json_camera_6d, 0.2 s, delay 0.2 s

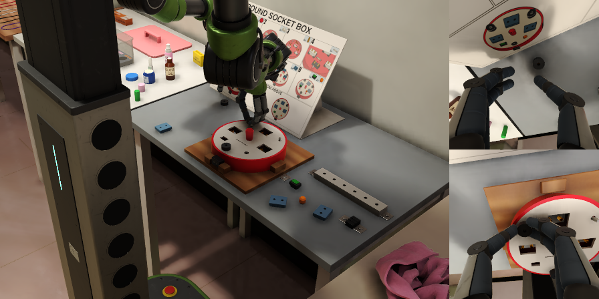R 75 -89 1534, -1 84 54, 61 43 -66, 14, tips 0 -17 144, 12 12 146, -12 15 146. L -19 -212 1729, -1 80 60, 18 59 -78, 32, tips 0 25 145, 12 -24 147, -12 -24 146. Base. Camera 836, 1 -84 -55
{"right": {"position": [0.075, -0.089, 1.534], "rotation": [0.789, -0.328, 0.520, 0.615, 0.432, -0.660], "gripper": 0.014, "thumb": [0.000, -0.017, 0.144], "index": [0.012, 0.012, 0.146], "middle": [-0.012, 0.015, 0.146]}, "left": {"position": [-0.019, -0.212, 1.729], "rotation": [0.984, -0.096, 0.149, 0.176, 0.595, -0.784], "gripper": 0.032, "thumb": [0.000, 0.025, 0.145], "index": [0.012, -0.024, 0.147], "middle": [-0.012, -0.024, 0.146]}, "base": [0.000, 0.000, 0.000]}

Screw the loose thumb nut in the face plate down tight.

{"right": {"position": [0.074, -0.089, 1.533], "rotation": [0.930, -0.198, 0.309, 0.367, 0.511, -0.777], "gripper": 0.000, "thumb": [0.000, 0.009, 0.130], "index": [0.012, -0.008, 0.137], "middle": [-0.012, -0.011, 0.133]}, "left": {"position": [-0.019, -0.212, 1.729], "rotation": [0.984, -0.096, 0.149, 0.176, 0.595, -0.784], "gripper": 0.032, "thumb": [0.000, 0.025, 0.145], "index": [0.012, -0.023, 0.147], "middle": [-0.012, -0.024, 0.146]}, "base": [0.000, 0.000, 0.000]}
